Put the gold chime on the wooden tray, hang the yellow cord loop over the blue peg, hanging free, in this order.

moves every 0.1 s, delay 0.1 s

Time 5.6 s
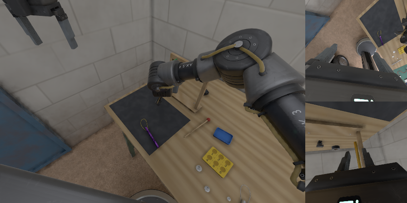C549 R523621387525559577405500531036e549541315 L427546345500600500598500480110e395477290

R506503516
R505503516e497503500
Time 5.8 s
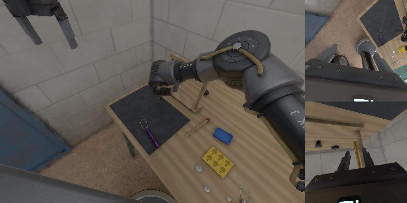C549 R524621391525559577405500531036e549542315 L427546345500600500598500480110e395477289

R503502512e494500499
R502500507e495498499
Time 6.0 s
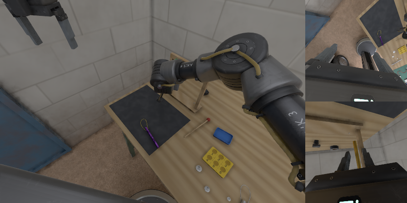C549 R525622394525559577405500531036e548542315 L427546345500600500598500480110e395477289

R502499503
hold
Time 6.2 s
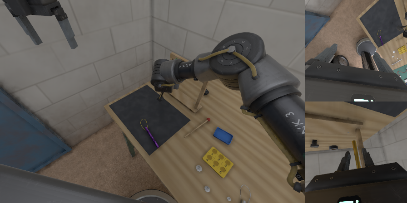C549 R525622395525559577405500531036e547542315 L427546345500600500598500480110e396477289

R501500500
R500500500500500500464
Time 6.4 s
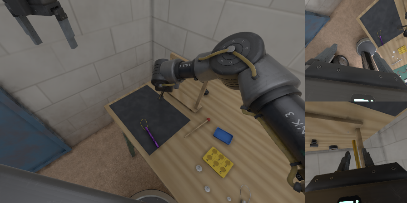C549 R525622395525559577405500531036e548542315 L427546345500600500598500480110e395477289

hold
hold
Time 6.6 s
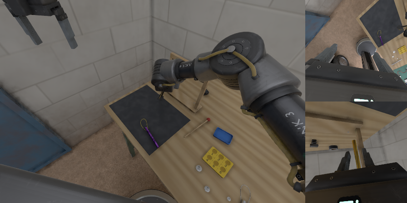C549 R525622395525559577405500531026e547542315 L427546345500600500598500480110e395477289

hold
hold
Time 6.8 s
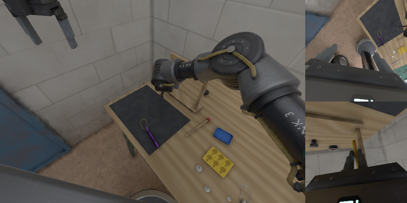C549 R525622395525559577405500531011e547542315 L427546345500600500598500480110e395477289

hold
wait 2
R498494498
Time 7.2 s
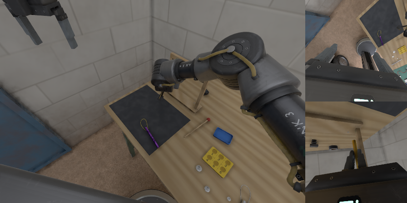C549 R525622395525559577405500531010e547542315 L427546345500600500598500480110e395477289

R495487495
R489480490
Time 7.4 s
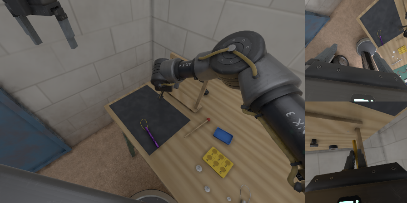C549 R524619394525559577405500531010e547540314 L427546345500600500598500480110e395477289

R482477485
R477479481
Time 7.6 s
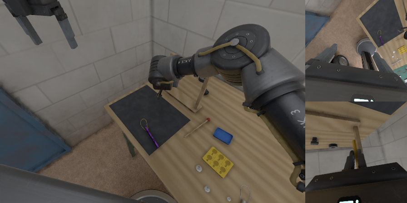C549 R521615391525559577405500531010e545536313 L427546345500600500598500480110e395477289

R474484478
R472492476
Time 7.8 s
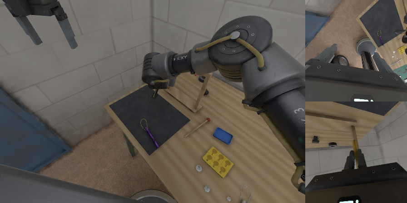C549 R515611387525559577405500531010e542533312 L427546345500600500598500480110e395477290

R474497475500501500500e483506497
R485501475498504501500e492510500
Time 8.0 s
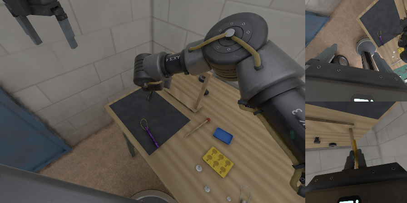C549 R509610381525559577405500531010e538534311 L427546345500600500598500480110e396477290

R501503476496507502500
R519503476493511503500e503491499
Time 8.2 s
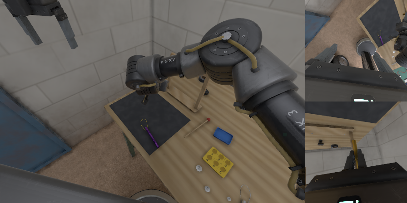C549 R509611376528561574407499536010e538535311 L427546345500600500598500480110e396477290

R532503474491515504500e509482498
R538502474490516505500e514477498
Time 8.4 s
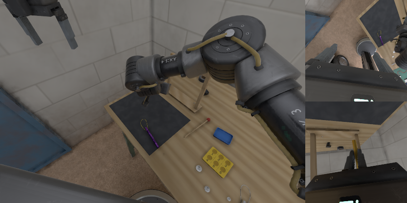C549 R515611371533567567411499545010e539531311 L427546345500600500598500480110e395477289

R539502475490517506500e516477498
R538501475490517506500e517476497
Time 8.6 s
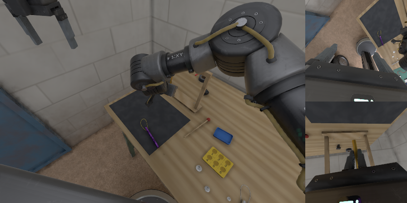C549 R523612365537572558417499555010e543526311 L427546345500600500598500480110e395477290

R538501475490517507500e522479498
R537501476491517507500e524481498
